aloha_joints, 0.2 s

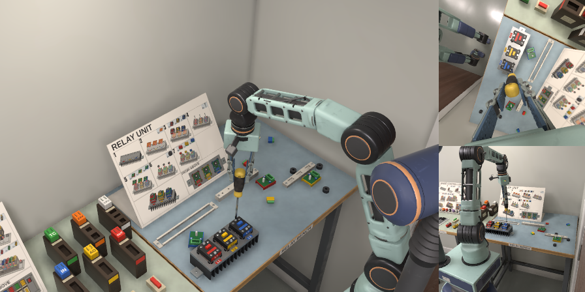R joints -18 17 -8 90 0 72 -124, 508 87 274, 1 -4 -100, 72 69 -1, 31. Torso joints 365. Base. Camera -337 883 1382, 58 -49 -65, -62 -78 4
[-0.313, 0.301, -0.140, 1.571, 0.004, 1.264, -2.161, 0.22, 0.365, 0.000, 0.000, 0.000]

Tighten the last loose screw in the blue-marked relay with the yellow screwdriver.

[-0.278, 0.299, -0.095, 1.584, -0.007, 1.243, -2.412, 0.16, 0.365, 0.000, 0.000, 0.000]
